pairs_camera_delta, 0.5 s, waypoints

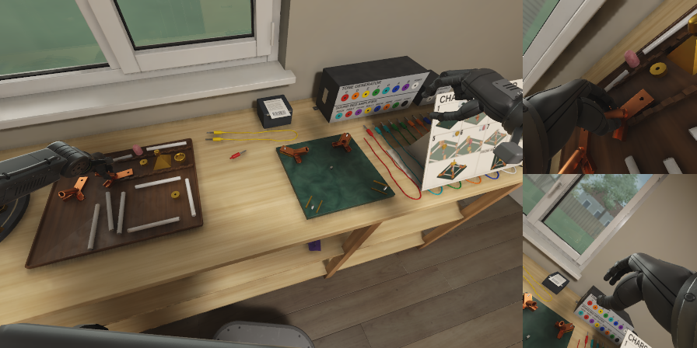R 320 -131 422, -23 -1 97, -27 -96 -7, 28, tips 13 19 105, 20 59 105, 5 60 105, -8 34 55, -18 33 50. L -502 0 746, 0 61 79, 40 72 -56, 14, tips 13 -25 104, 19 -52 105, 5 -52 105, -8 -35 51, -17 -33 48. Base. Head 4 52. Camera 624, 0 -61 -79

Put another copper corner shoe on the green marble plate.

R: position x=-1 y=+0 z=+0 rotation rx=-0.2 ry=+0.2 rz=-0.1 grip=-1 thumb thumb_x=+0 thumb_y=+0 thumb_z=+0 index index_x=+0 index_y=-1 index_z=+0 middle middle_x=+0 middle_y=+0 middle_z=+0 ring ring_x=+0 ring_y=+0 ring_z=-1 little little_x=+0 little_y=+0 little_z=+0 | L: position x=+2 y=-15 z=+14 rotation rx=-0.2 ry=+0.5 rz=+0.5 grip=-14 thumb thumb_x=+1 thumb_y=-11 thumb_z=-3 index index_x=-1 index_y=+5 index_z=-1 middle middle_x=-1 middle_y=+5 middle_z=-2 ring ring_x=+0 ring_y=+0 ring_z=-3 little little_x=+0 little_y=+0 little_z=-2 | base forward=+0 left=+0 turn_left=+0.0 | head pan=-0.8 tilt=-0.3
